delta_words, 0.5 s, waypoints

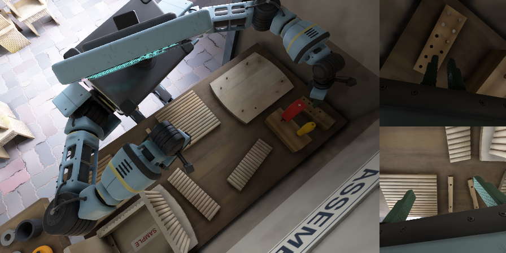R -86 680 136, 0 100 0, -64 0 -77, 110. L 501 772 374, 29 94 -19, -52 -1 -85, 18. Base. Camera 880, -6 94 33, 100 6 0

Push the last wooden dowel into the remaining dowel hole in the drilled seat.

R right 0 tipaway 0 L right 36 down 36 near 31 cw 7 B500500500
